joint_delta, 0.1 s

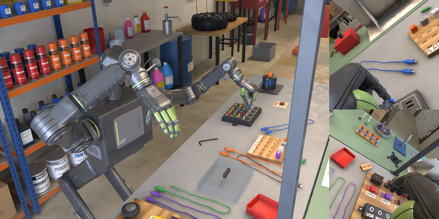R joints 136 38 -84 97 -81 101 -120, 420 -142 1185, 0 0 -100, 100 0 0, 96, tips 15 -12 123, 21 106 124, 4 106 125, -13 107 122, -28 104 102. L joints -18 69 61 102 72 -93 3, 347 583 960, 6 1 -100, -98 -21 -6, 0, tips 15 -39 124, 17 -55 125, 7 -45 63, -10 -42 56, -22 -42 51. Torso joints 290. Base. Camera 1031 -796 1676, -61 67 -44, 76 65 -5

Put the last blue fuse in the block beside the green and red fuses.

Rt500500500 L501463578463485442405500t501490496i501510496r500499499l500500500 B500500500
